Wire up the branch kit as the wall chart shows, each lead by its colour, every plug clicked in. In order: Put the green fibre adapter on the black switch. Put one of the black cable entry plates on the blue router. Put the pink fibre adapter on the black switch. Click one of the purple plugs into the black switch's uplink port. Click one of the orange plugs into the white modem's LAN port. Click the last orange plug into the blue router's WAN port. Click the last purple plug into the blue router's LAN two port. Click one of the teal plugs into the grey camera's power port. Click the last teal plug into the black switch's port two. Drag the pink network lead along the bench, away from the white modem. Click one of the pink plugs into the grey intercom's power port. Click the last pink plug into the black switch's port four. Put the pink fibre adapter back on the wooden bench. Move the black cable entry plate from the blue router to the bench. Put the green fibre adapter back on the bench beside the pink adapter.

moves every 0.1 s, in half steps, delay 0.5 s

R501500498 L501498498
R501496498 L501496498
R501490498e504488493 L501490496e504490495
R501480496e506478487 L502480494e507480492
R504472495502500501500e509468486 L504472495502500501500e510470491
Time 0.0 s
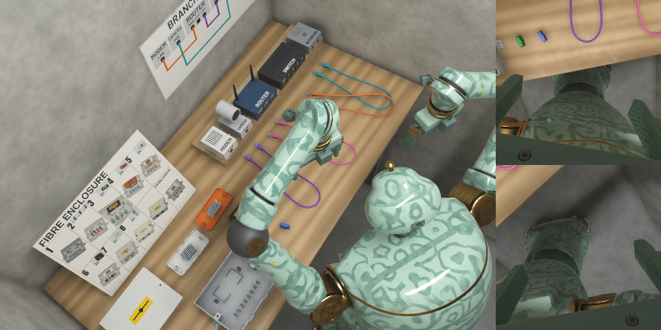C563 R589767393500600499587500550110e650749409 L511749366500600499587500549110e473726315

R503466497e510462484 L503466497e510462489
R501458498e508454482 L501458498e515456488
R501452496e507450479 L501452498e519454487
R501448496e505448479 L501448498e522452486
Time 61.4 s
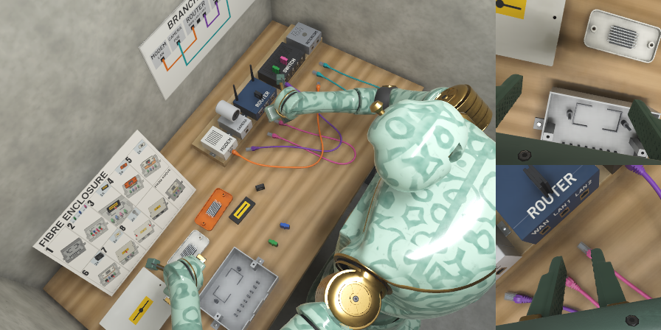C563 R490805446481587545592500538027e570773426 L424794305480597515559500581110e457714233

R571508568497532500500
R565522560497528500500e536486516
R550532547499518499500
R530538527500508500500
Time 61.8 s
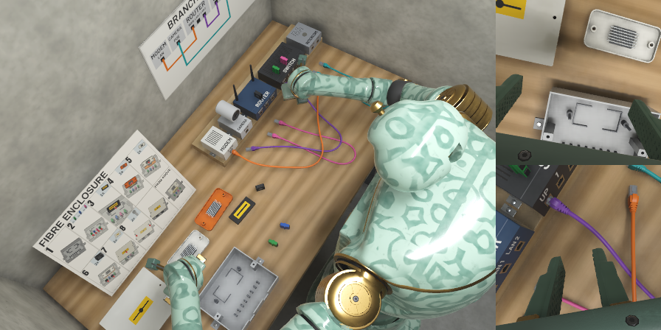C563 R507805463494589545599500513030e580772431 L424794305480597515559500581110e457714233

R512530511
R504514502
hold
hold
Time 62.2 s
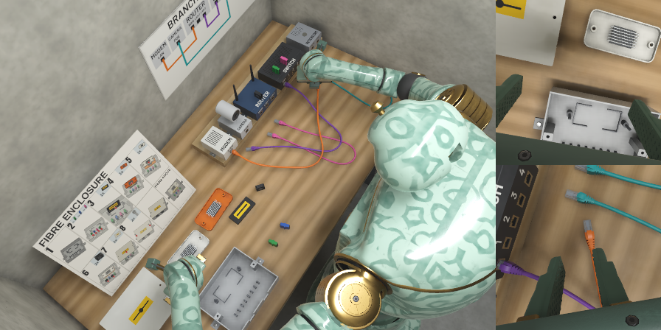C563 R521809477504591542600500490030e588770434 L424794305479597515559500581110e457714233

hold
R501508504494500500500
R501518507487500501500
R502526509481500503500
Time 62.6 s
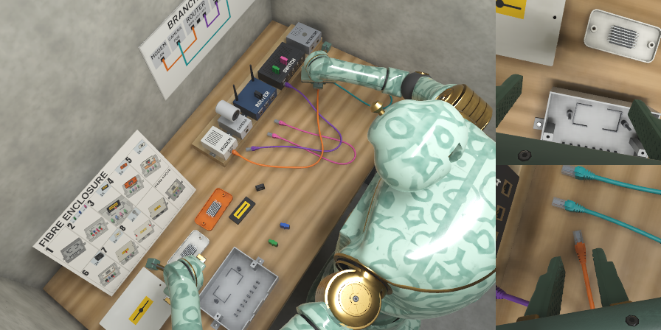C563 R524814479505591542599500488030e591770434 L424794305480597515559500581110e457714233

R504534510479498503500
R504538510484498503500
R501540507493500501500
R501536504497500500500
R501528501
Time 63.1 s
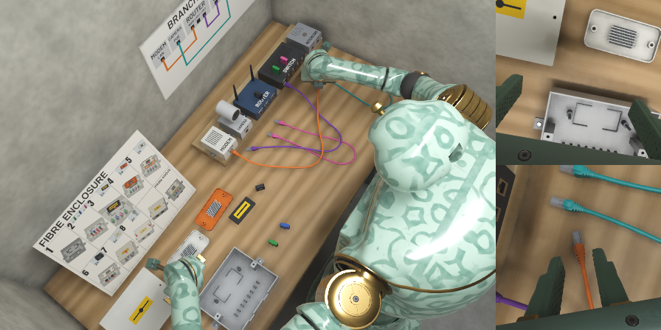C563 R524816480505592538599500488030e590769435 L424794305479597515559500581110e457714233

R501516501
hold
hold
R501500499500500500470
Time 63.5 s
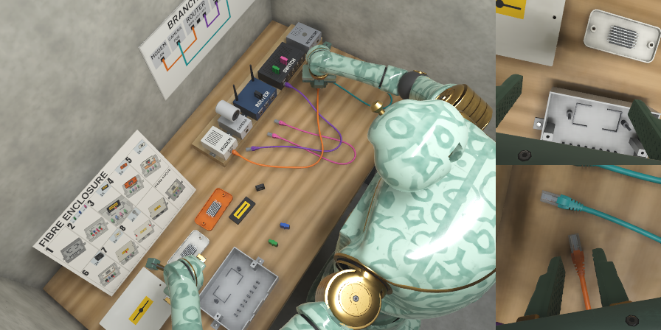C563 R525824482503596527599500489030e588769435 L424794305479597515559500581110e457714233

R501500499
hold
hold
hold
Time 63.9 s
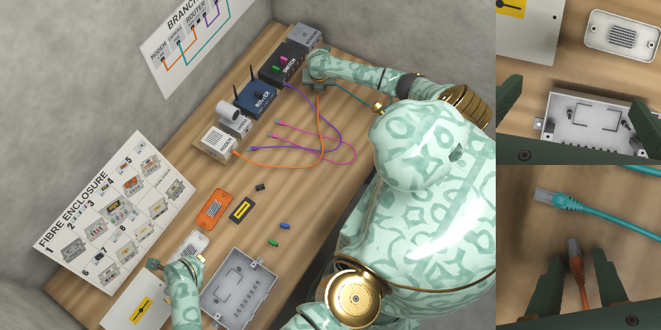C563 R525828483503596527599500489030e587770434 L424794305479597515559500581110e457714233

hold
R496478498503494500500
R491454492506486500500
R484432488507478499500
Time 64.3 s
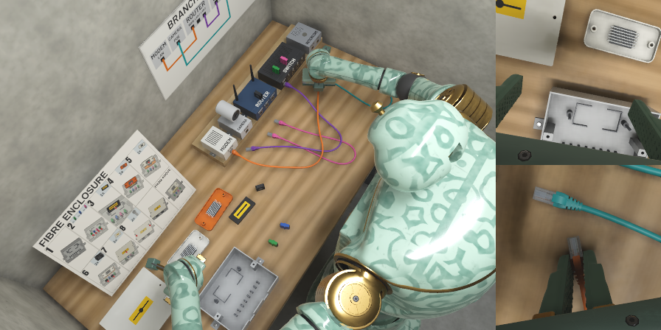C563 R525828482503596527599500489012e587770434 L424794305479597515559500581110e457714233

R476422482510468499500
R465436472513462502500
R455462465513458502500
R448482460514458504500
R444490456515458505500
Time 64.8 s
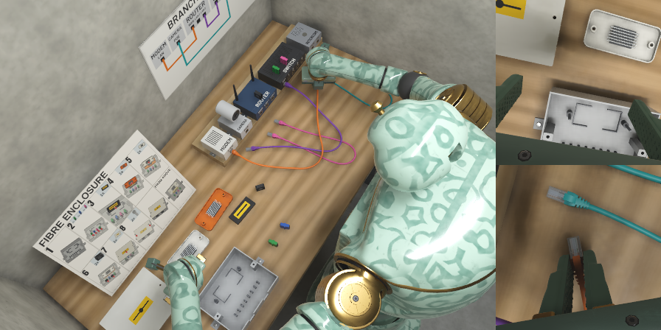C563 R523822481501595530600500496012e589769435 L424794305479597515559500581110e457714233

R445494453514456506500
R446494454514456506500
R446492454512456508500
R446492454511458509500
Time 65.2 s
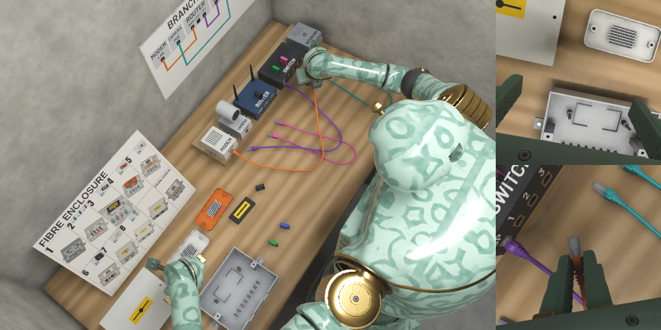C563 R515810475490592538597500525012e591768436 L424794305479597515559500581110e457714233

R445492453509458510500
R446492452511456512500
R447492453509458513500
R450494453508460512500
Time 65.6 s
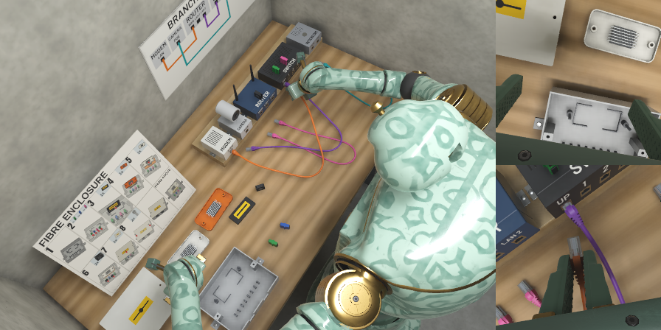C563 R503809465473587542584500555012e590769435 L424794305479597515559500581110e457714233

R461494462505468509500
R472494474504478507500
R485498486501488504500
hold
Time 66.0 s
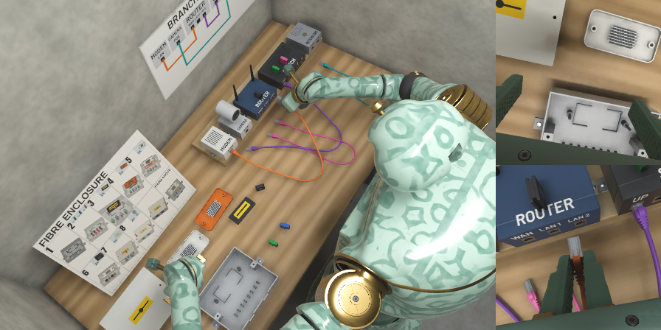C563 R491807455453581537562500579012e589770434 L424794305479597515559500581110e457714233

hold
hold
hold
R499512499
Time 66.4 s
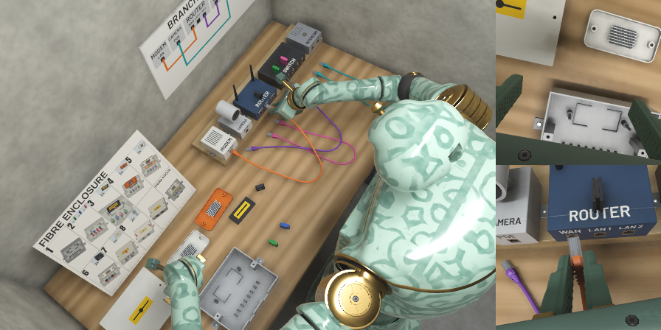C563 R483806448442576529544500590012e588770434 L424794305479597515559500581110e457714233

R497528497
R495542494
R493548495501498499500
R492538500
R488522505
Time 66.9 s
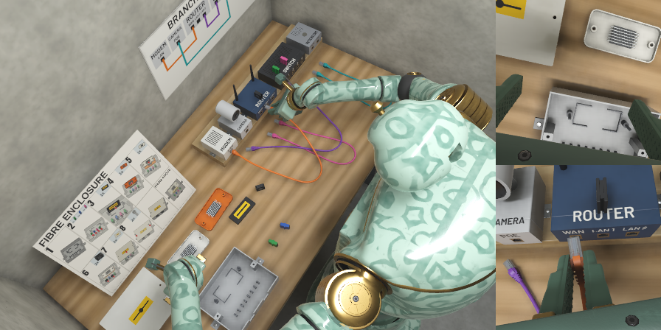C563 R483806448441576528543500590012e588770434 L424794305479597515559500581110e457714233

R490510506
R494504505
R498500504
R501500504
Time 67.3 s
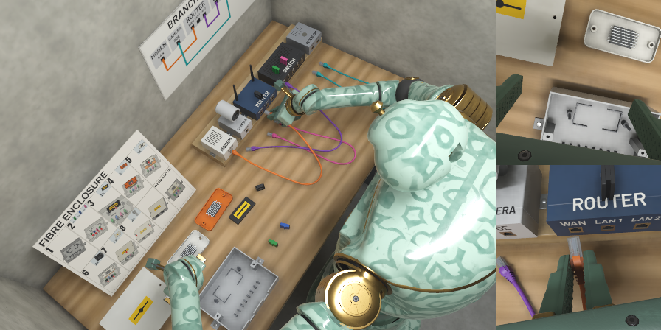C563 R481815447441576528543500590012e586772431 L424794305479597515559500581110e457714233

R501502504
R500502506
hold
R500500503499502499500
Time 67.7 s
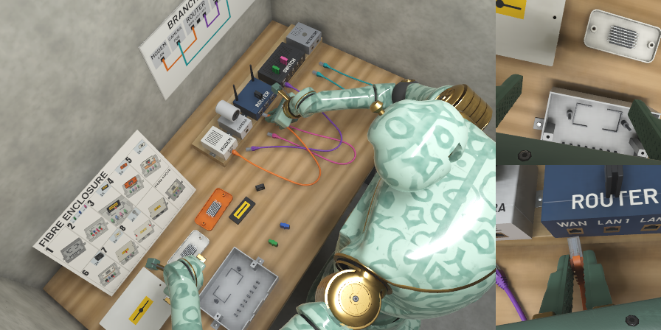C563 R479818448442576528542499591012e584773430 L424794305479597515559500581110e457714233

R500498500494510490500e477494502
R497494497490520480500
R495492494487522477500
R493492495486522478500
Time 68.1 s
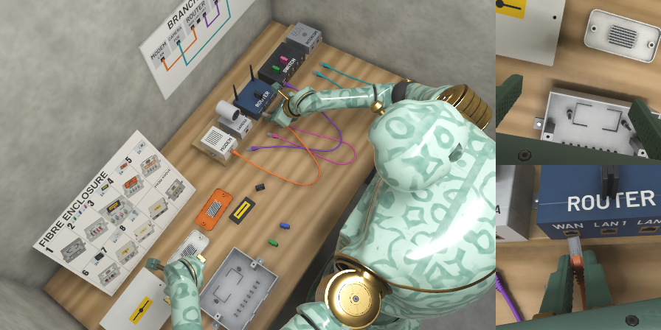C563 R479819449442576528543499590012e584773431 L424794305479597515559500581110e457714233

R496494498492514485500
hold
R499498501
hold
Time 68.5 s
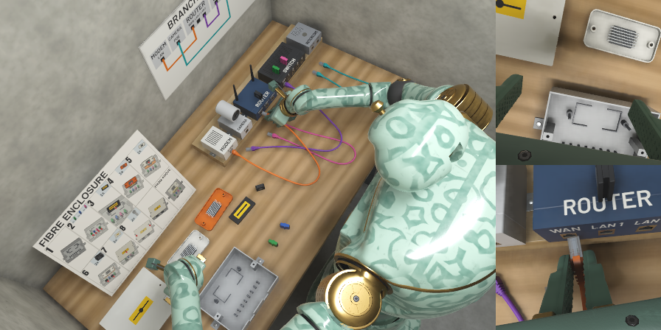C563 R479818449450581529549500587012e579772430 L424794305479597515559500581110e457714233

hold
R494498505
R490498506
R484498512
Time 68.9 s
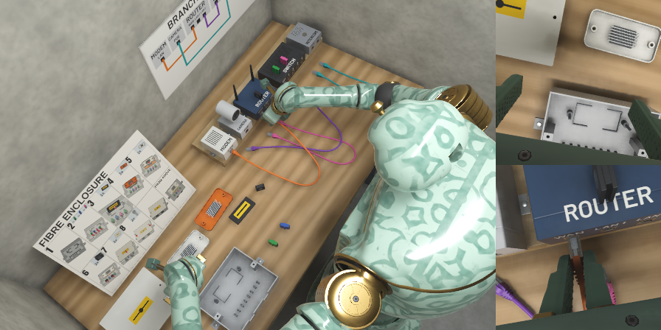C563 R478817448462588528558499581012e571771429 L424794305479597515559500581110e457714233

R481500514
R476500518
R475500520
R476498521
hold
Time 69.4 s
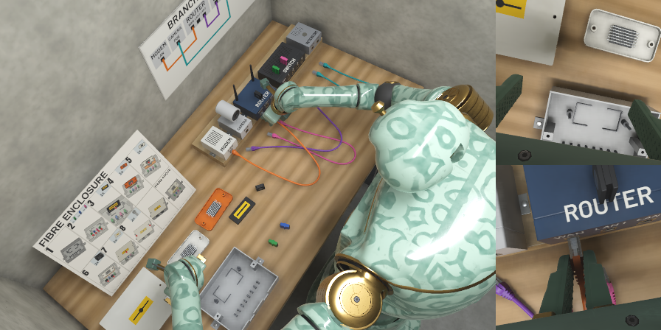C563 R478817448463589528558499581012e571771429 L424794305479597515559500581110e457714233

hold
R488498513
R501496504
R515496492
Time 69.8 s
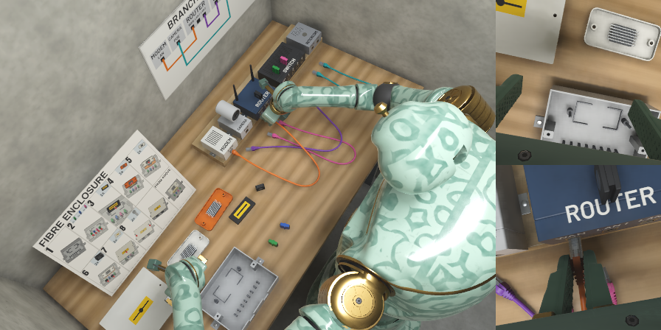C563 R478817448464589527558499581012e569771428 L425793304479597515559500581110e457714233

R526494485502498506500
R529482485505492509500
R519472494508486512500
R507466505509482516500
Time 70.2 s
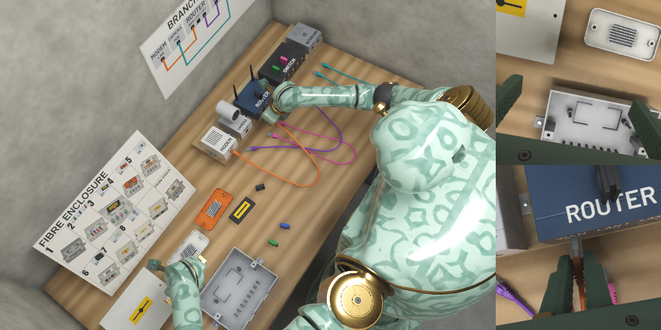C563 R478817448463589527558499581012e569771428 L424794305479597515559500581110e458714233

R502462509512482519500
R504464507510484518500
R501472504506488513500
R500486503
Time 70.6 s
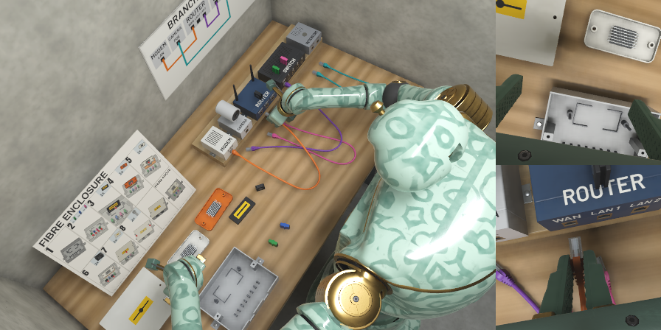C563 R482815446457586528555499584012e577772430 L424794305479597515559500581110e457714233

R501496501501498501500
R500500500
hold
R500502500
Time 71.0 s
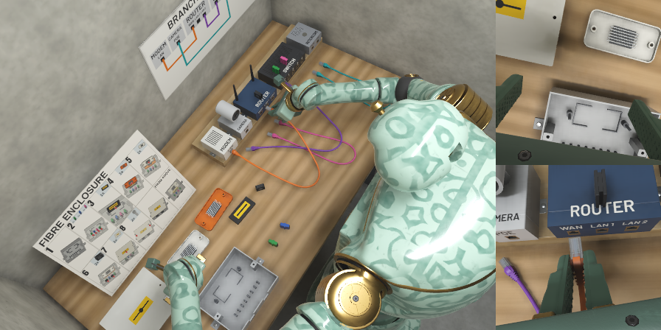C563 R483807447444578529544499590012e586771433 L424794305479597515559500581110e457714233

R497514500
R495528497499500499500
R493540495497500497500
R490546498497498497500
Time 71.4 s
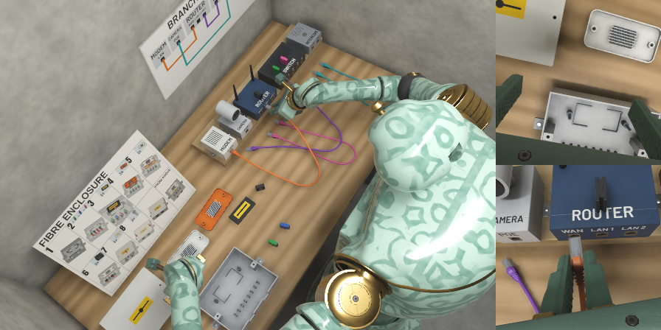C563 R483806448442576528543499590012e588770434 L424794305480597515559500581110e457714233

R487538501
R488522505500500497500
R490510506
R494504505
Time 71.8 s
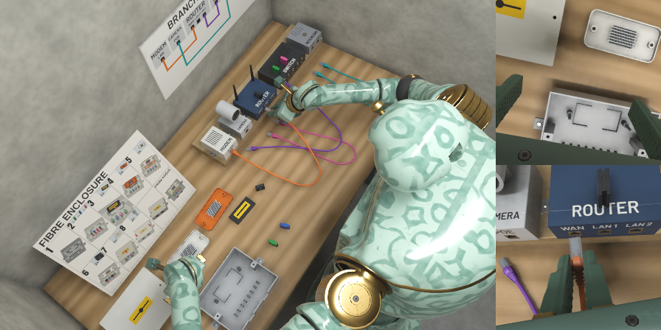C563 R482811447442577528543500590012e587771433 L424794305479597515559500581110e457714233

R498502504
R498500504
R500500503
R500502503
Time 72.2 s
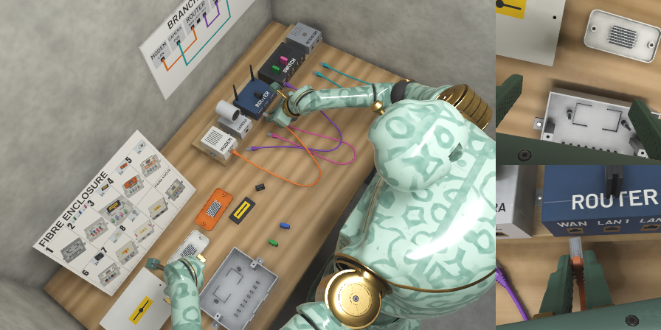C563 R479818448444578527542499591012e583773431 L424794305479597515559500581110e457714233

R501502504
R501500504499502499500
R499498501494510490500e480494505
R496494498490518482500
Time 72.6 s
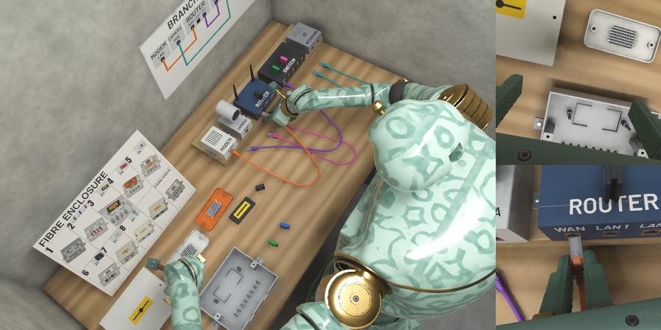C563 R478818449444578527542499591012e582772430 L424794305479597515559500581110e457714233

R493492495487522477500
R492492497487522479500
R493494498492512488500
hold
